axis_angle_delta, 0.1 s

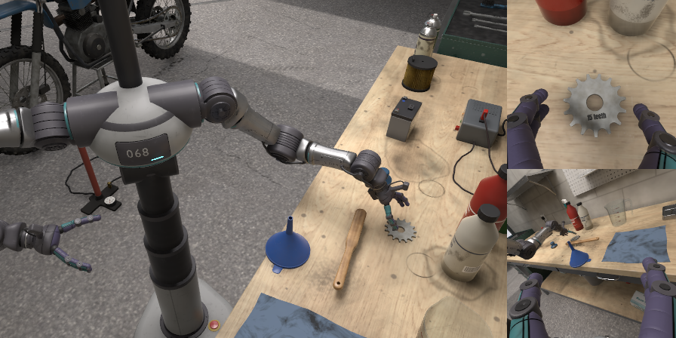R 298 -124 249, 21 96 -21, 92 -26 -29, 83, tips 0 -50 96, 8 49 97, -8 49 97. L 265 602 54, 43 49 -75, 70 -71 -6, 75, tips 0 43 96, 8 -43 97, -8 -43 97. Camera 848 30 866, -71 21 -67, 29 96 0

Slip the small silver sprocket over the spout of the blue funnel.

right position: 0.0 0.0 -0.1
left position: 0.0 0.0 -0.1; gripper: 7.4; thumb: 0.0 0.0 0.0; index: 0.0 0.0 0.0; middle: 0.0 0.0 0.0
